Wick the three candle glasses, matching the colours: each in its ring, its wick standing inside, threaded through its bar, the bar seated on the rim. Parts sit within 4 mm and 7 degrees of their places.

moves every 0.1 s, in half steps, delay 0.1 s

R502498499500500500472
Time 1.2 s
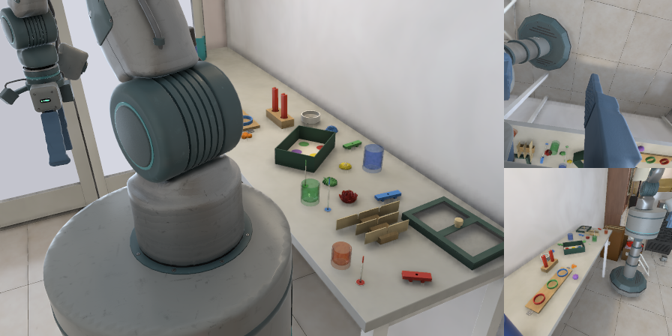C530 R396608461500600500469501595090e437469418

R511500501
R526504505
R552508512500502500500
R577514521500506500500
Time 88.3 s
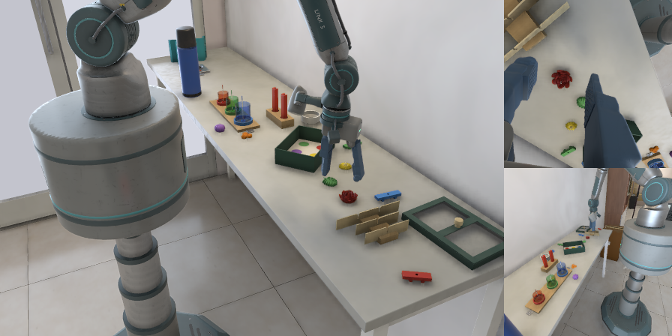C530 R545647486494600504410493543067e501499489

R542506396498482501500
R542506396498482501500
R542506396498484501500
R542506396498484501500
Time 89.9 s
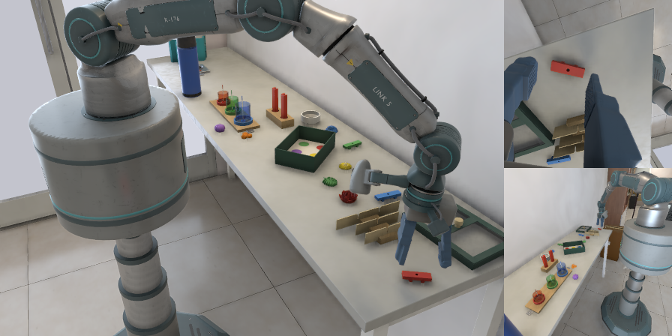C530 R571658425491600502402491517067e507536456

R499510502
R497524505
R497540505
R497544503
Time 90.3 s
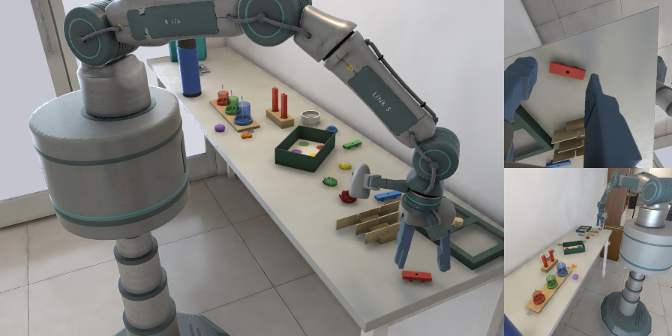C530 R571663425491600501402491517067e508540456

R497536503
R496522501
R498510501
hold
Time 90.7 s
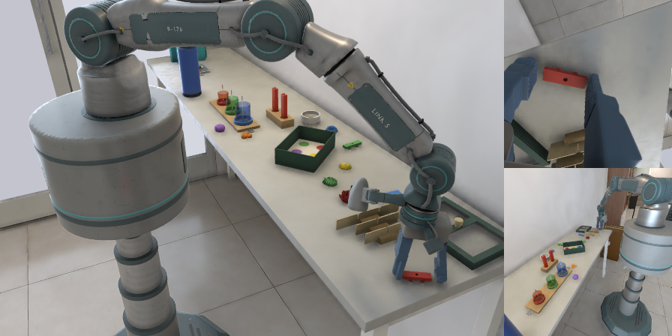C530 R571669425491600501402491517067e508545456

R499498502
R497496503500500500483
hold
hold
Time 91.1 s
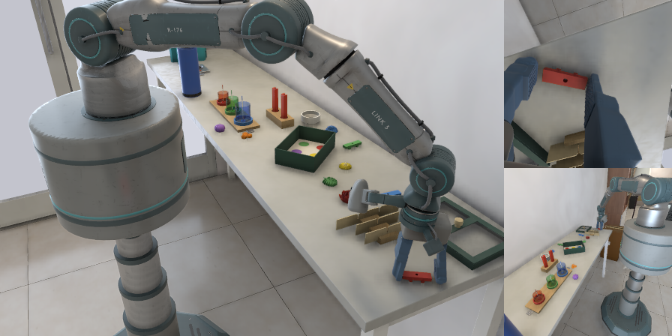C530 R571670425491600502402491517056e509546456

R498498501
R498496501
R498488501500500500493
R496476501500500500504
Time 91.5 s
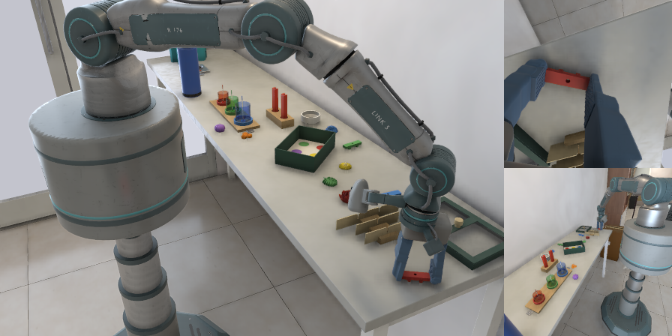C530 R571670425491600502402491517056e509546456

R496458501
R496448501
R496452501
R497466503
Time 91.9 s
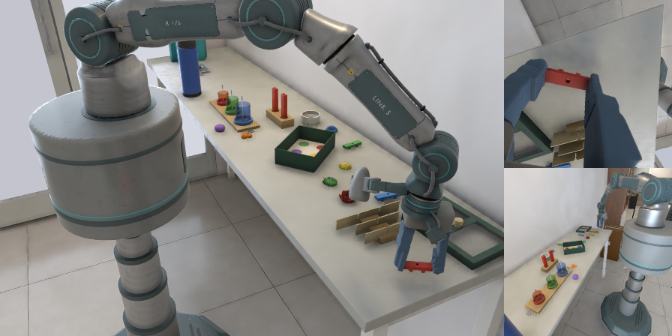C530 R571662425491600501402491517056e508540456

R497482503
R497492503
R498496501
hold
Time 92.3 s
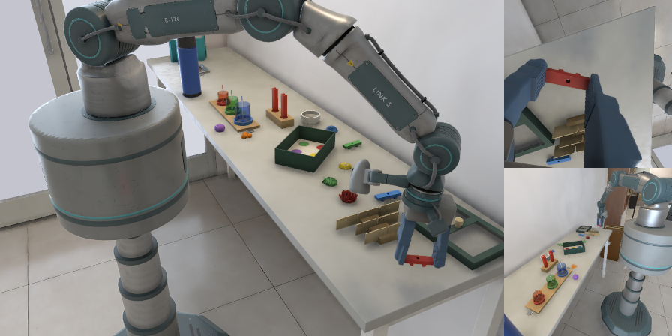C530 R571659425490600502402490517056e507536456

R497496503
R491490513
R486482529
R473476558
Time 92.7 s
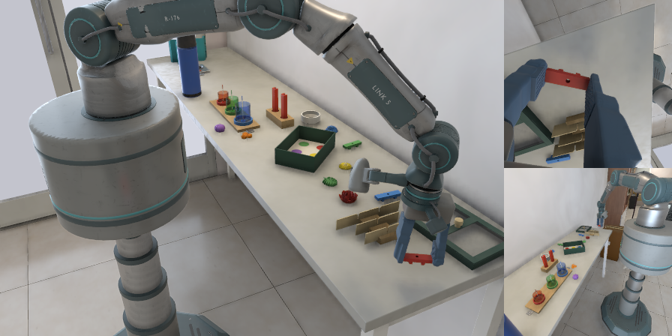C530 R570657428491600502402491517056e507533457

R463478584500504500500
R455478601500506500500
R452480610501508502500
R451484615502508501500
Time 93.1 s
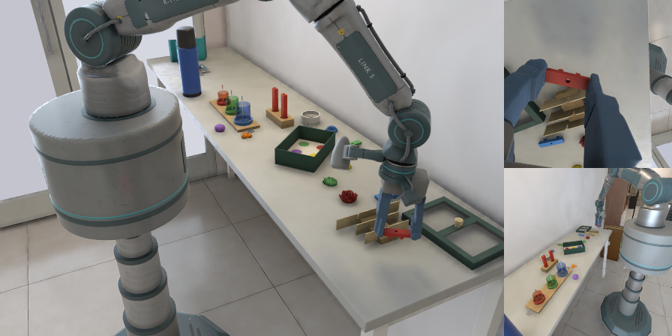C530 R562653447491600501403491521056e506517467

R449486615502510501500
R448486614502514501500
R449484615502514501500
R449486615502514499500
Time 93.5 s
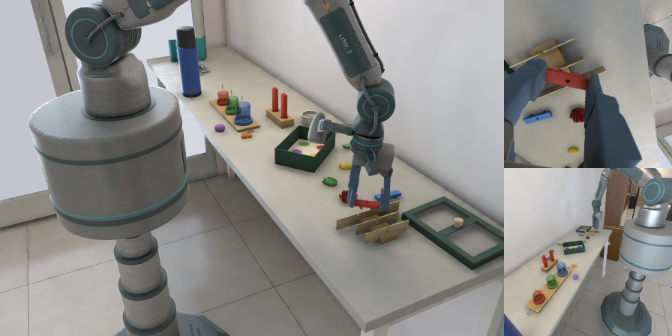C530 R551651471491600502405491530056e505506480

R451486615502514499500
R451486615502516501500
R451486615502516501500
R451486615502514499500
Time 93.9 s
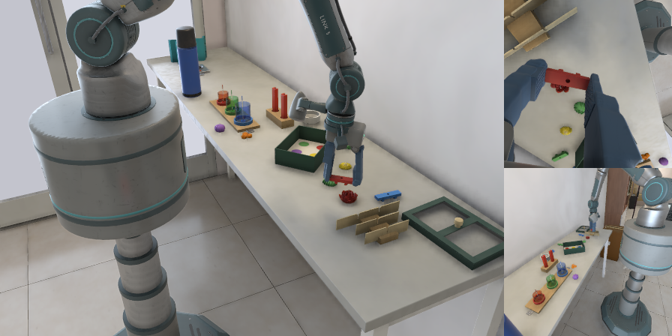C530 R541648495492600503409491540056e502499495

R449486615502514499500
R449486615502514501500
R451486615502514501500
R453486614502514501500
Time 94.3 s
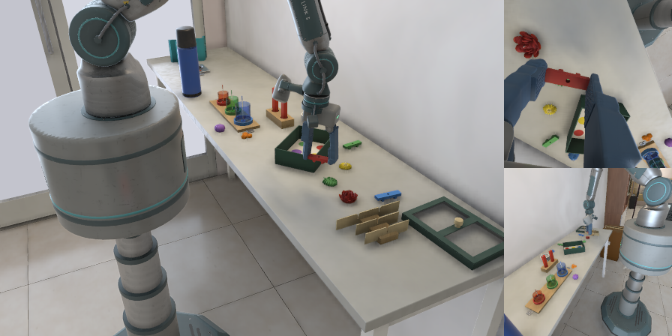C530 R530646519492600504414491549056e498493510

R451486615502514499500
R451486615502514499500
R451484615502514501500
R451486617502516501500
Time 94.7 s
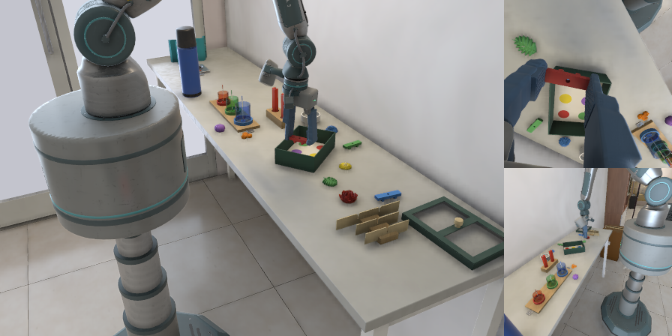C530 R520643543493600505419491558056e491490527

R451486615502514501500
R451486615502514499500
R451484615502514499500
R451486615502514501500
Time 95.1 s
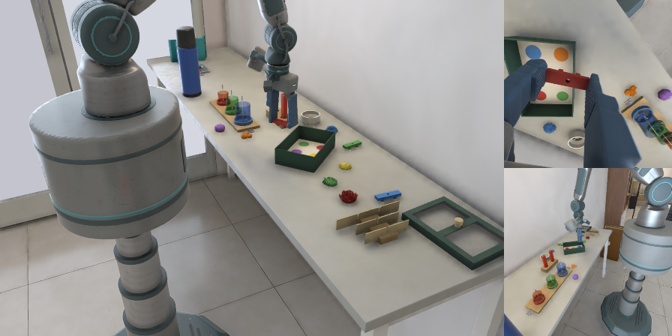C530 R509641567494600505426492567056e482488542

R453486614502514501500
R453486614502514501500
R453484614502514499500
R452484612502514499500
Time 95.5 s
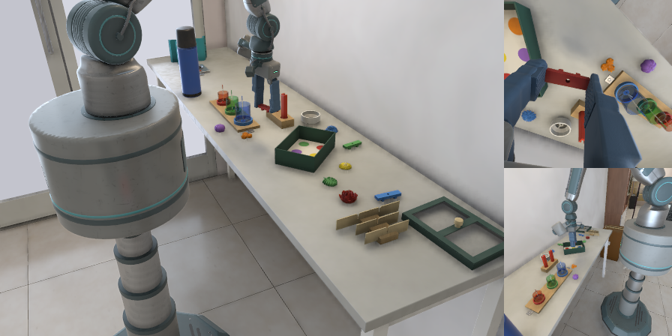C530 R499638591494600506434492574056e472489555

R452484612502514501500
R452486612502514501500
R453486614504516499500
R452484612502516499500
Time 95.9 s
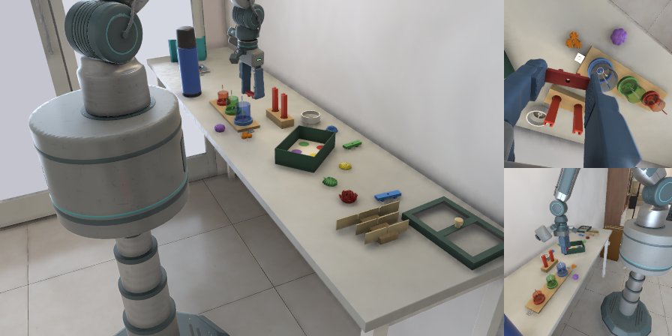C530 R490636612495600506441492580056e465491563

R452484610502514501500
R452484610502514501500
R452486610502514499500
R452486612502512499500
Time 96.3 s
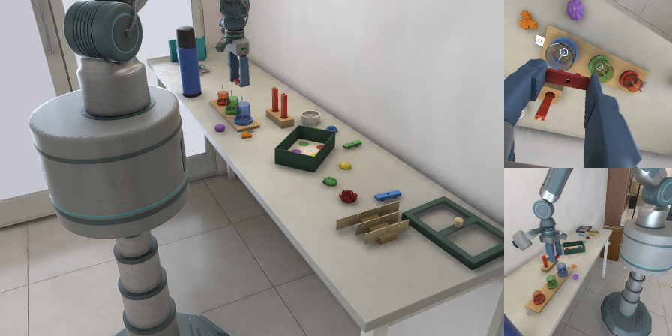C530 R479633639496600507452492587056e454498575

R450490611502512499500
R452496610502510499500
R452506606504508501500
R459520592504506501500
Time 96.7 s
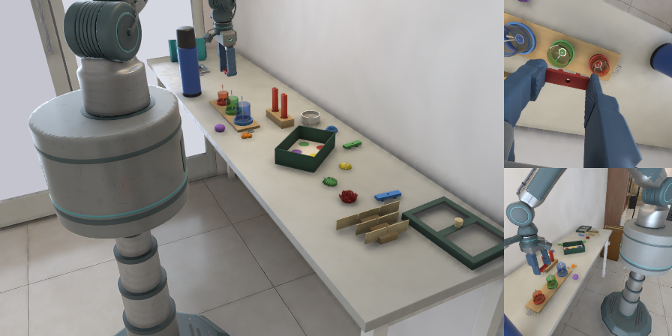C530 R468633663496600507458492590056e447510586

R467532572502504499500
R482536543502502499500
R491534519
R497518503
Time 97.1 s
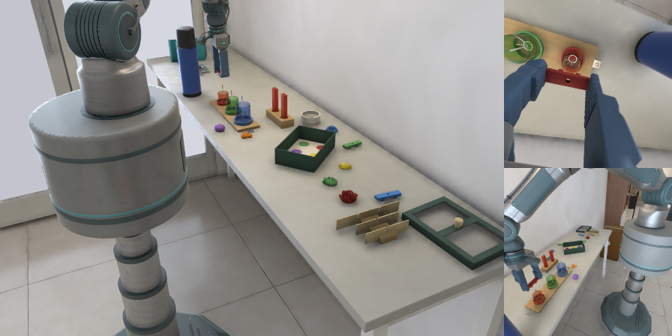C530 R463641674496600508460491591056e444522592

hold
hold
hold
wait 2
R500498494
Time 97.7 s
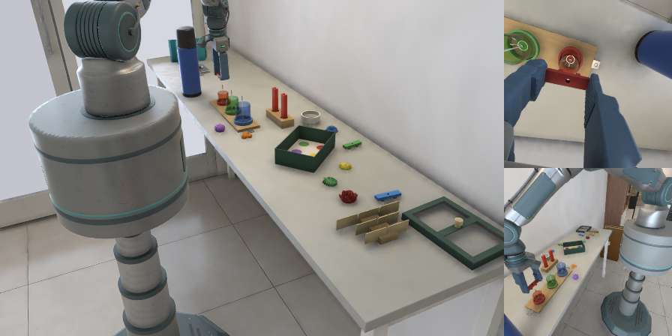C530 R463642674496600508460491591056e444523592

R500498492
R500496494
hold
hold
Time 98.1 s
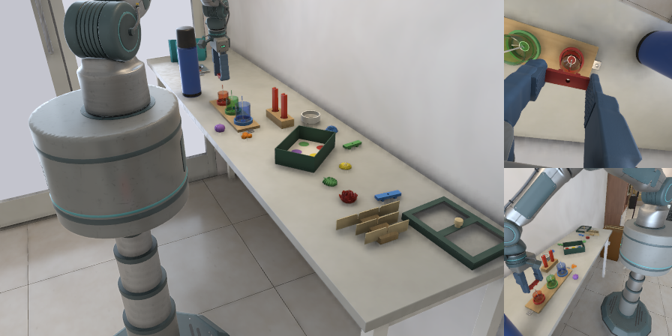C530 R464642673496600508460491591056e445522592

hold
R499510496
R499524496
R499532496
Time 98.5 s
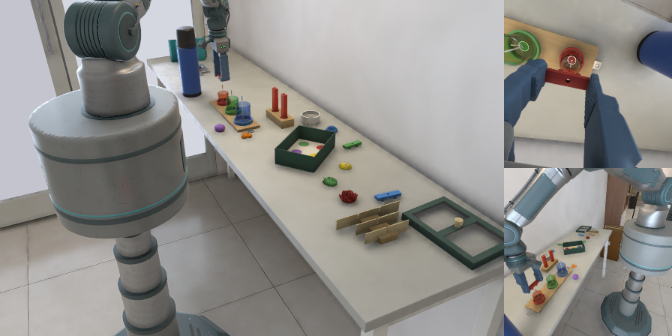C530 R464643673496600508460491591056e445523592

R499530498
R497530497
R497526497
R497524497
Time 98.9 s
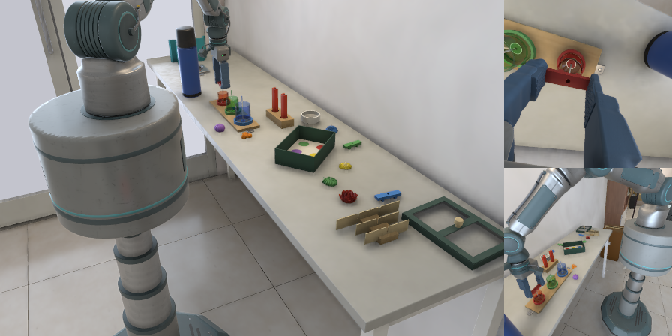C530 R464651673496600508460491591056e445529594

R499524498
R499522498
R499518498
R499510496
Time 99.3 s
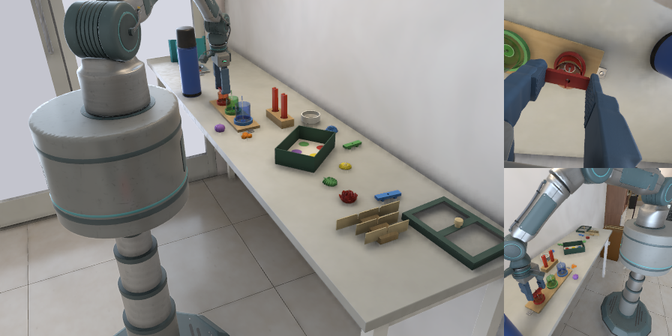C530 R464657673496600508460491591056e445533595

hold
hold
R499498496500500500510
R497498497500500500508
hold
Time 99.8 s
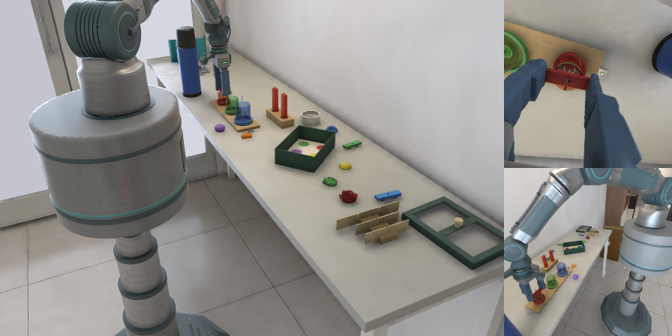C530 R464657673496600508460491591056e445533595

hold
R499498498
hold
R499490498
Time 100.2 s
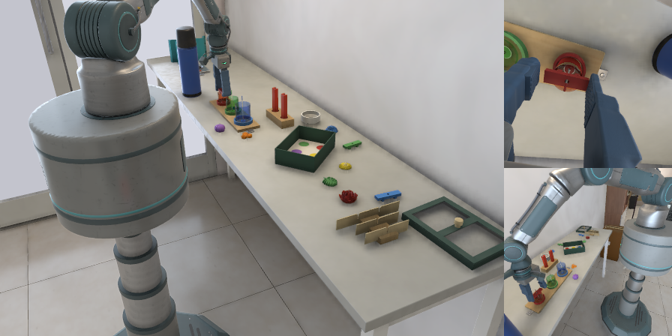C530 R463657673496600508460491591064e445534595

R498476501
R496456501
R498436499
R507428488500498500509
